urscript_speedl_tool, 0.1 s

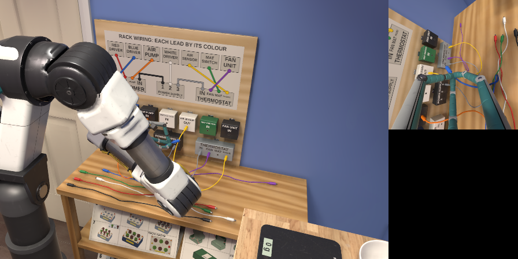R -71 660 1037, 61 63 48, -51 78 -38, 0, tips 0 -3 197, 4 2 201, -5 1 200. Base. Camera 1629, 2 50 87, 100 -4 0

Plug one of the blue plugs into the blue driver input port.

speedl(in_tool([-0.241, 0.077, -0.083, 0.05, -0.39, -0.37]), a=5)
rq_move(170)
set_thumb([0.000, 0.000, 0.000])
set_index([0.000, 0.000, 0.000])
set_middle([0.000, 0.000, 0.000])
set_base([0.000, 0.000, 0.00])
